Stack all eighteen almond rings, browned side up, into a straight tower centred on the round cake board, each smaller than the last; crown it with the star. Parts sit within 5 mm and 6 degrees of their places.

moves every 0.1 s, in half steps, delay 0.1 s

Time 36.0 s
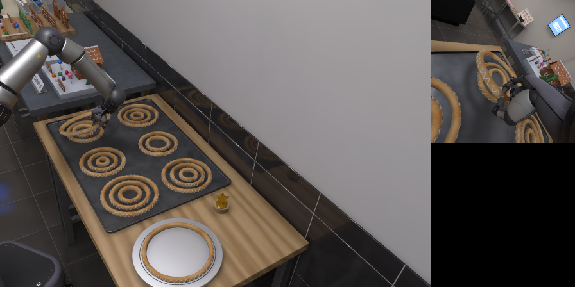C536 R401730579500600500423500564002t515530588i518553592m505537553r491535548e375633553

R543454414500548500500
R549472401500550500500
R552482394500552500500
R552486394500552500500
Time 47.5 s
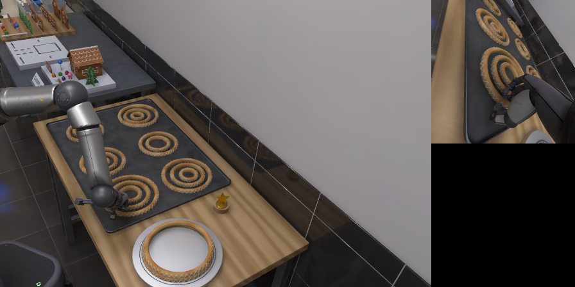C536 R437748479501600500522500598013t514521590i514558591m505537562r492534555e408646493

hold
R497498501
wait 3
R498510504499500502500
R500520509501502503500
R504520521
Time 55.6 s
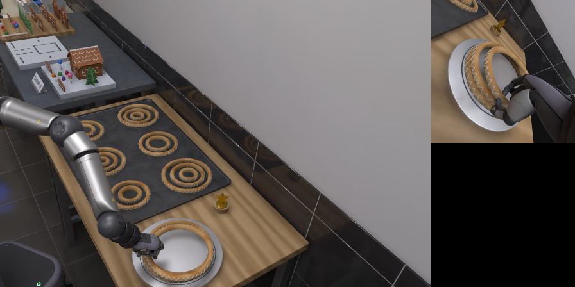C536 R470743435500600501596500529004t518529591i515552590m505538553r491536547e408665477

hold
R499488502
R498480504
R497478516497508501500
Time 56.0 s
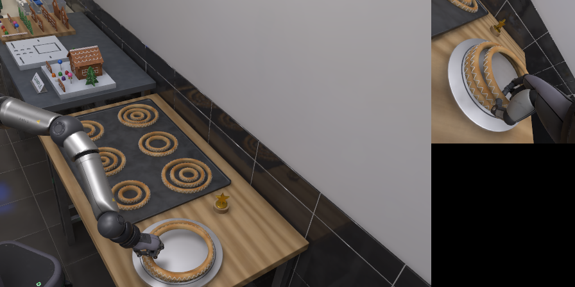C536 R470743435500600501596500529003t518529591i515552590m505538553r491536547e408665477

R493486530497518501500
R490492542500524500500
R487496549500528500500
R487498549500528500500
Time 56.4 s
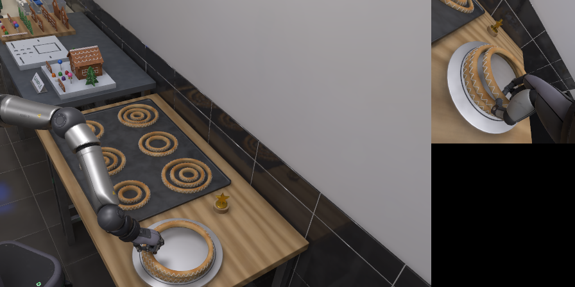C536 R469741438500600500598500522003t517529591i515552591m505538553r491536547e408659481

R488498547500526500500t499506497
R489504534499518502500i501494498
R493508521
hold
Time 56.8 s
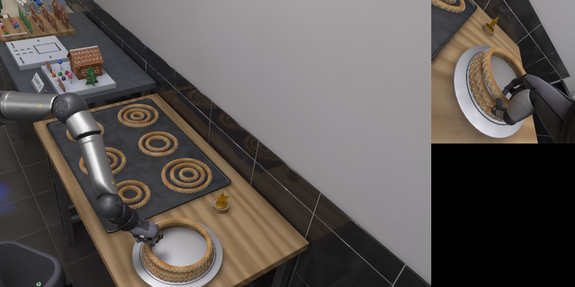C536 R468741445500600500600500508003t517529591i515552591m505538553r491536547e409651487

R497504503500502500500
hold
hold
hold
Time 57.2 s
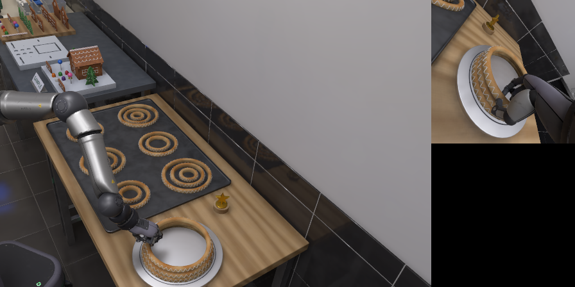C536 R467742446500600500600500506003t517529591i515552591m505538553r491536547e409651487

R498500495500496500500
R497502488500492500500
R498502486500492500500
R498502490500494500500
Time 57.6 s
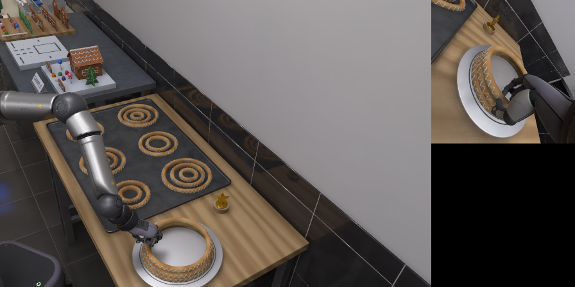C536 R467743445500600501600500508003t517529591i515552591m505538553r491536547e409652486

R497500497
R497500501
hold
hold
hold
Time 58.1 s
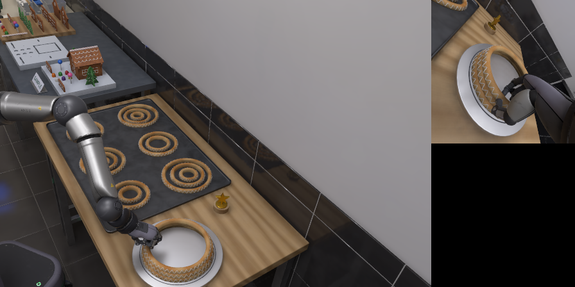C536 R467743444500600501599500510003t517529591i515552591m505538553r491536547e409653485

R497500501t499505497i500496498
Rt500502499i500499499
R499498502t500499500i500501500
R499490502t500498500i500502500e499496497
R499478502t500496500i500504500e497486503
R497468501t500495500e496480505
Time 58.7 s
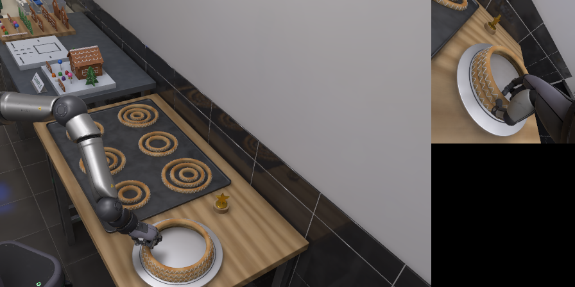C536 R467743444500600501599500510005t516528591i515553591m505538553r491536547e409653485

R497470501t499495500m500499504r500499504
Rm500500505r500498505
Rt498498500i499500501m500500505r500498506
Rm500500505r500499504
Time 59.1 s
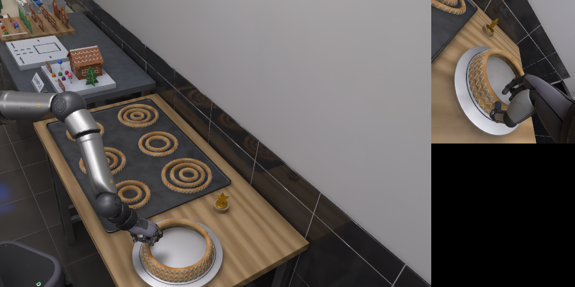C536 R467739444500600501599500510011t516523591i515556591m505537556r492535550e408651486

Rm500499504r500499503
Rm500499503
R498496504t500499500i500501500r500500501
R499484508m500500501
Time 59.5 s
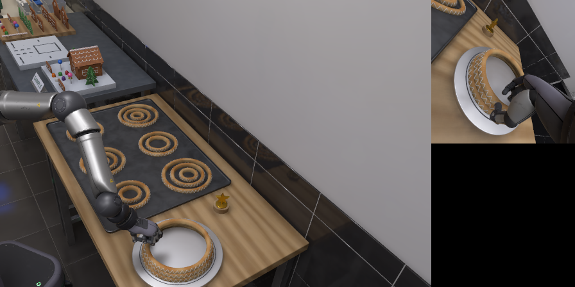C536 R467739444500600501599500510012t514522591i514557592m505537561r492534555e408651486

R500472520
R501470547500494500500
R502476578500486500500
R505488610500480500500
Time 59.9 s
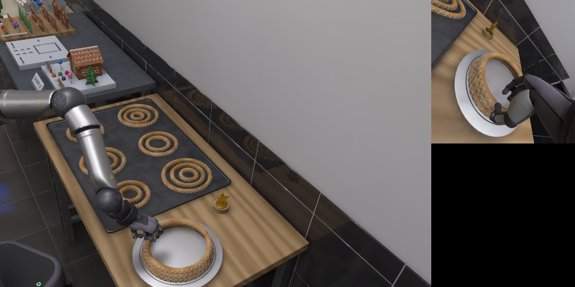C536 R467736446500600501599500511013t514521591i514557592m505537562r492534555e408648488

R508498633500474500500
R509504646500472500500e490464537
R508508653500470500500e491468535
R507508655500470500500e492474533
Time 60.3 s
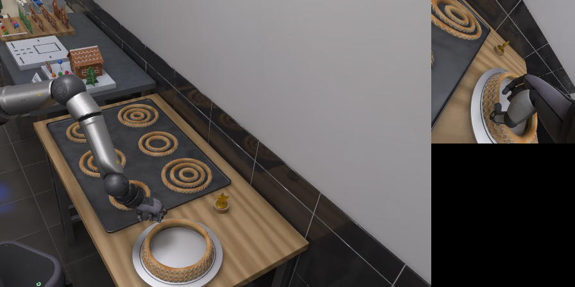C536 R468735465500600500597500523013t514521591i514557592m505537562r492534555e407641495

R508510653500470500500e494484532
R508512653500470500500e497492531
R508514653500470500500e499500530
R506516652500470500500
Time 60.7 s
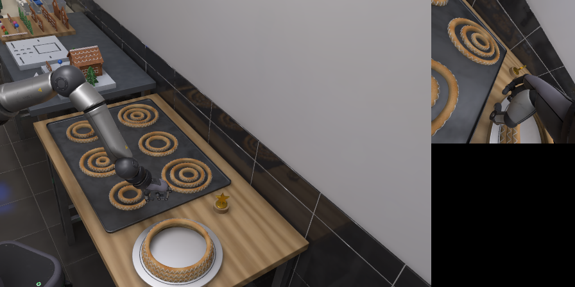C536 R470737489500600500592500538013t514521591i514557592m505537562r492534555e405638500

R506520647500472500500
R505530630502474501500
R505540605502478501500
R502546569
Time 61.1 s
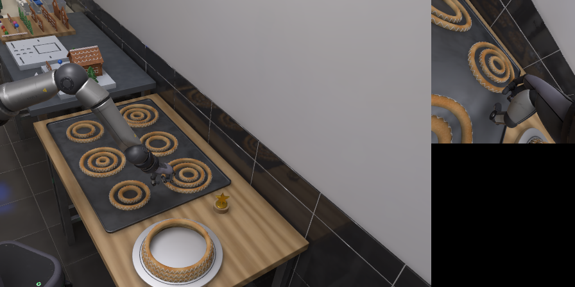C536 R471740513500600500585500553013t514521591i514557592m505537562r492534555e406640506

R501542538501492498500
R499528517
hold
hold
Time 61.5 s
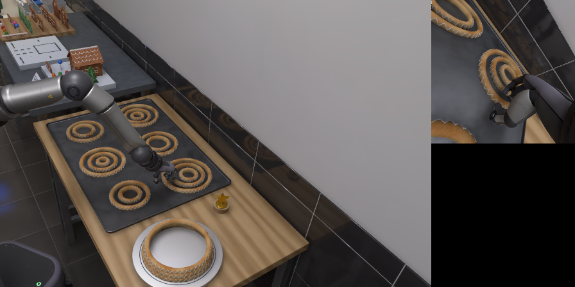C536 R472747521500600500581500558013t514521591i514557592m505537562r492534555e408645506

hold
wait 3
R496500498
hold
hold
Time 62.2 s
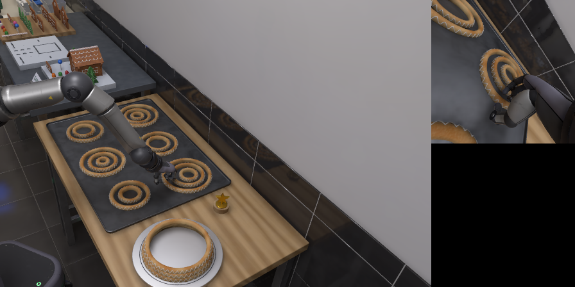C536 R472748522500600500581500558013t514521591i514557592m505537562r492534555e408646506

hold
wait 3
R498510504
R502518505e507520490
R511518514e508526497
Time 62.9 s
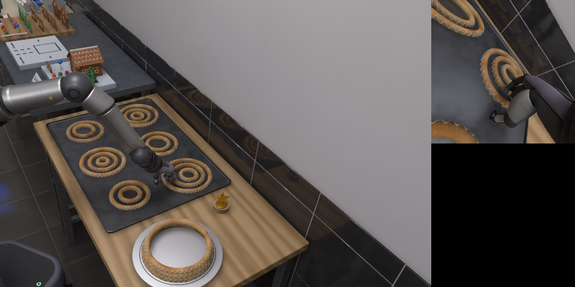C536 R472748522500600500581500558013t514521591i514557592m505537562r492534555e409646506

R522510519e507528508
R520500518e503518517
R513492510e501508512
R495492498e499494497
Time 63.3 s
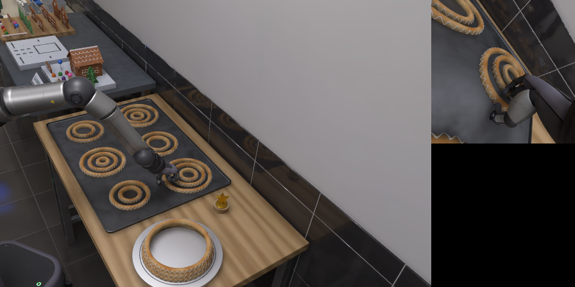C536 R475751524500600500581500558013t514521591i514557592m505537562r492534555e410650506

R479496488e499488482
R478510486e501498478
R485524489e505516478
R491524496e506520487
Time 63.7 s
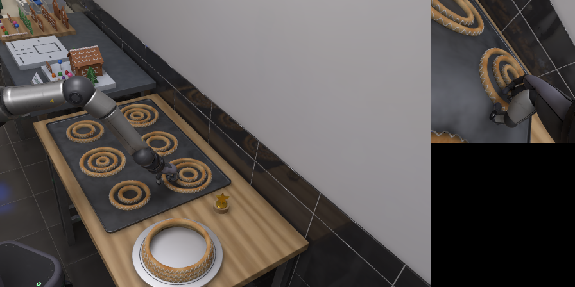C536 R473751523500600500581500558013t514521591i514557592m505537562r492534555e409649505

Re504514491
hold
hold
hold
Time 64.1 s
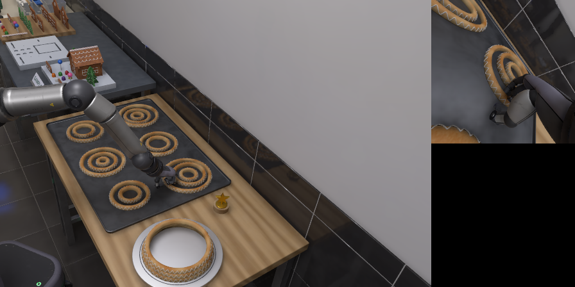C536 R473753522500600500581500558013t514521591i514558592m505537562r492534555e410651503

Rt500504500
Rt500505500
hold
hold
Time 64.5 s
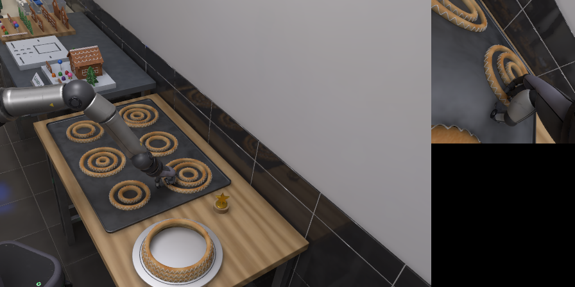C536 R473753522500600501581500558009t514525591i514558591m505537562r492534555e410651503

hold
Rt500501500
Rt500499499i500497499
Rt500504497i501493497m500500498r500500498
Rt501509495i502488495m500500497
Rt501510495r500500497
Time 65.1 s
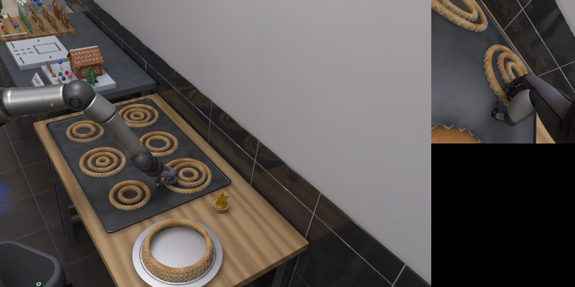C536 R472754522500600500581500558006t514527590i515555590m505537562r492534555e410651503

R498496499t502510496i502490496m500500497
R497486501r500500498
R499472502m500500497r500500498
R499448502t501511495i502488495r500500498
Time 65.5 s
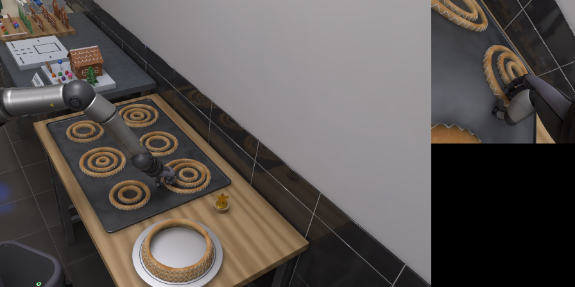C536 R472753522500600500581500558003t515529589i515553590m505537558r492534552e410651503

R497424501m500500497r500500498
R497396501
R498372499500504500500t500511494i501487492m500500498r500501498e458414545
R498358499500508500500e449410550
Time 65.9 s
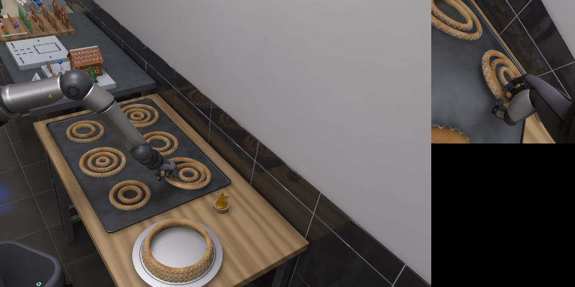C536 R472744523500600500581500558002t515530589i516553592m505537555r492534549e407643507

R497352497500514500500e442414551
R498356486500516500500t502511495i503486491m500501499r500501499e442424546
R498370466500516500500e448438533
R499404429500516500500e468458503
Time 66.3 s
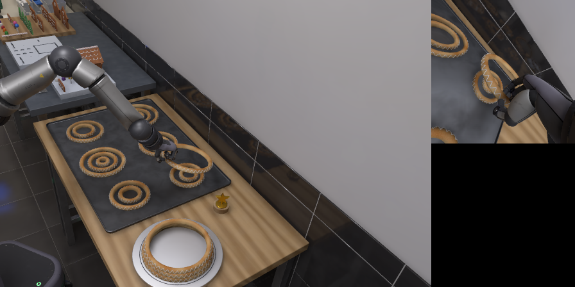C536 R473721522500600500584500554002t514530589i515553592m505537553r492535548e399629515

R500442393500518500500e490478474
R503474367500518500500e506494452
R503492357500518500500e516506441
R502498354498516499500
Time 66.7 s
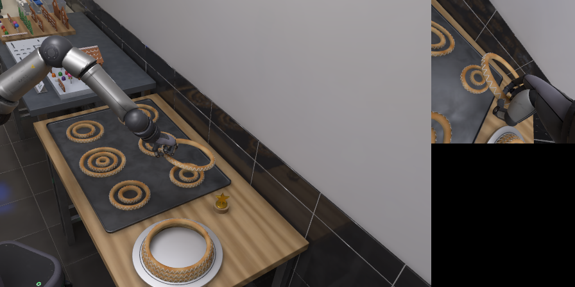C536 R473709508500600500589500545003t514530589i515553592m505538553r492536547e395623513

R500500353498516499500e525526454
R500500353498516499500e529534456
R500502353500518500500e529540454
R502502354500518500500e534550454
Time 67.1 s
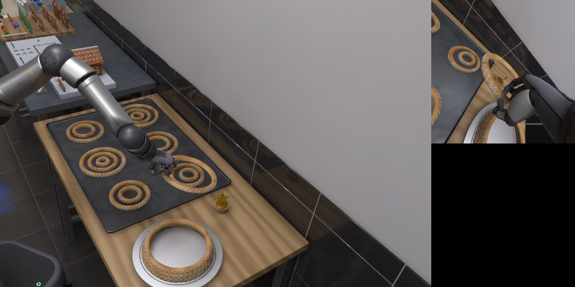C536 R474709485500600500593500537003t514530589i515553592m505538553r492536547e399626505

R500502353500518500500e533554447
R500502353498516499500t502510496i503485490e531560441
R500506358498516499500e530570439
R500530377498516499500e527576440
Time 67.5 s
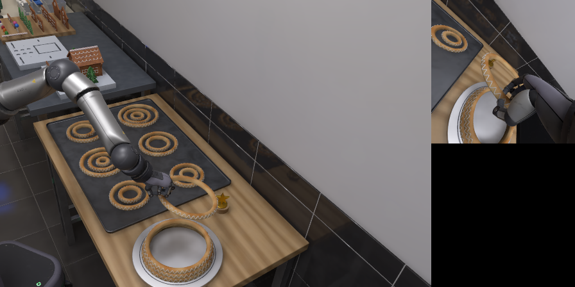C536 R474710461499600500596501528003t514530589i515553592m505538553r492536547e404634497

R496556402498516499500
R485580436499514497500
R474590464499510497500
R470590484e509542484
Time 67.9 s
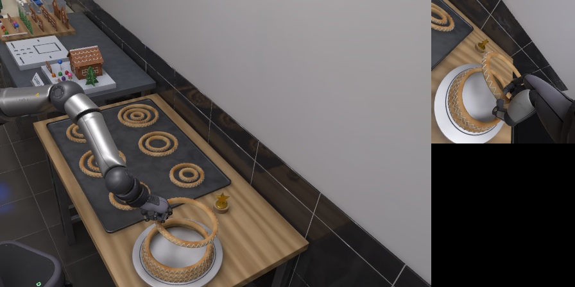C536 R474717443499600500598501520003t515529590i515552592m505538553r492536547e407645489

R472584494
R479572497500502500500
R487560499
R493542501
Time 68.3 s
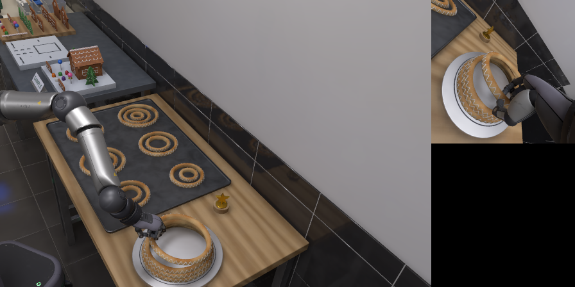C536 R470731441500600500599500517003t515529590i515552592m505538553r492536547e408651486

R495530502
hold
hold
hold
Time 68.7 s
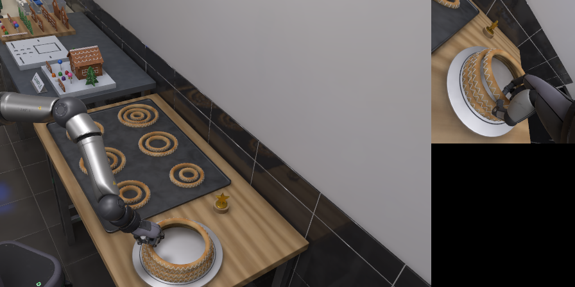C536 R469737441500600500599500517003t515529591i515552591m505538553r492536547e409654484

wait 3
R499498502
hold
hold
R497500512500506500500i502488492
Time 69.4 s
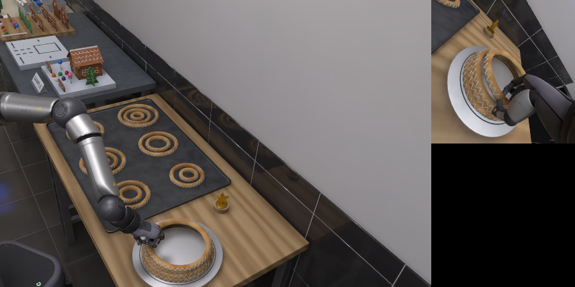C536 R469738441500600500599500517003t515529591i515552591m505538553r492536547e409655484

R495504520500512500500t500509496i502489493
R494506528498516499500t500508497i502490494
R491508529498516499500t500507497i502491494
R492506523500512500500
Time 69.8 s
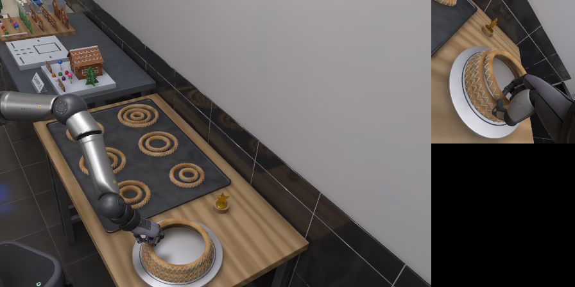C536 R469739444500600500599500511003t515528591i515551591m505538553r492536547e409653486

R494506513500508500500t500506498i502492495
R497502507
hold
Ri501493495
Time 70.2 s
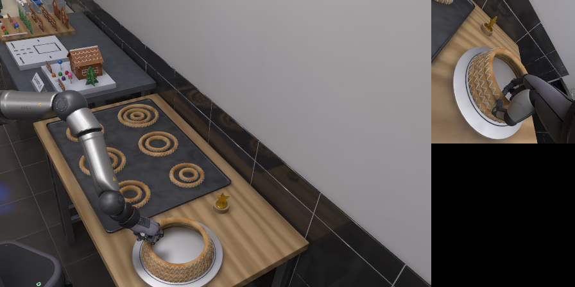C536 R468740446500600500600500506004t515528591i516551591m505538553r492536547e409651488

hold
Ri501493496
hold
Rt500504498i501495497
Rt500501499i500498499
R497500501t500499500i500501500
R499498502t500498500i500502500
R499492502t500497500i500504500
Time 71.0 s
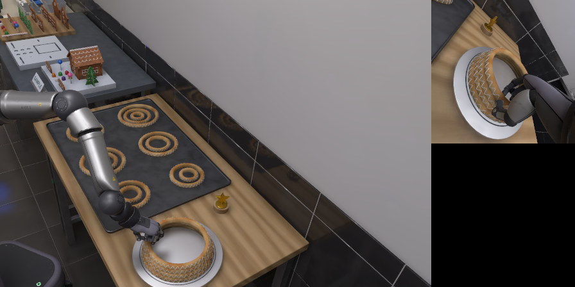C536 R468740446500600500600500506005t515527591i515552591m505538553r492536547e409651488

R499478502t500496500i500504500
R497468501t499496500i499503500m500499503r500499502
R497472501m500499506r500499504
Rm500499506r500498505
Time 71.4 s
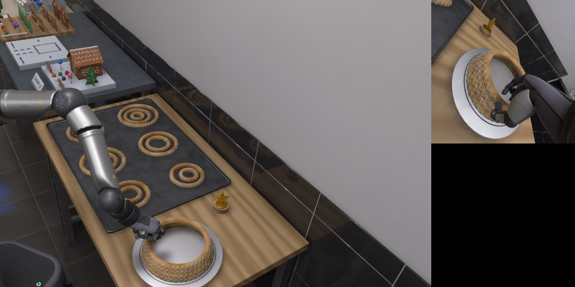C536 R468737446500600500600500506011t515523591i515556591m505537554r492535548e408649489

Rm500500505r500499505
Rm500500504r500500504
Rr500500503
hold
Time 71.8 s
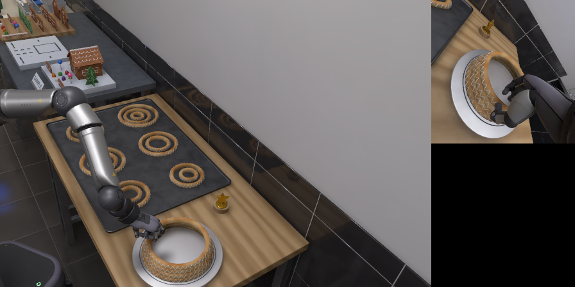C536 R468736446500600500600500506012t514522591i514557591m505536561r492534555e408649489

R498494504t500496499i500504500
R497482507t499495500i499505500
R493470516500498500500t500496500
R486468542500494500500t500498500
R478474573500488500500e486450535
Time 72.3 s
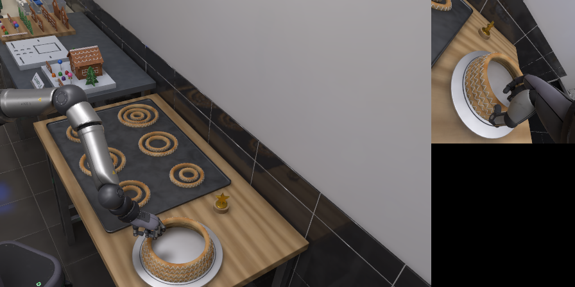C536 R468734446500600500600500506018t514518591i514561591m505536562r492534555e408647490

R468486606500482500500e481442542
R462494628500478500500
R457498639500474500500
R455500644500474500500
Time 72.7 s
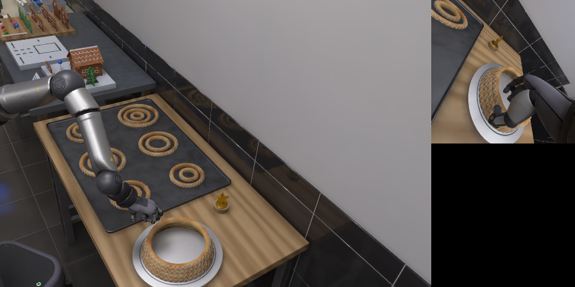C536 R464731460500600500599500514019t514517590i514562591m505536562r492534555e405638497

R454502646500472500500
R454502646500474500500
R454504646501472503500
R454504646501474503500
